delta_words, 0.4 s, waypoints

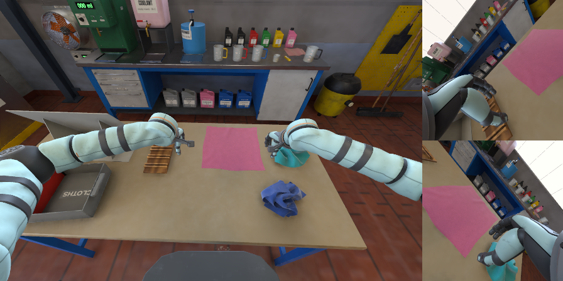R 232 484 407, 0 100 0, -7 0 100, 42, tips 13 12 105, 18 67 105, 3 67 105. L -119 467 409, -1 100 -1, -3 -1 -100, 43, tips 13 -11 104, 18 -67 105, 3 -68 106. Base. Head 0 45. Camera 1498, 0 73 69, 100 0 0

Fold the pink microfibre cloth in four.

R right 2 down 40 away 32 cw 6 close 2t500500500i500499500m500500500 L right 52 down 38 away 27 tipaway 0 close 3t500497500i500502500m500502500 B500500500
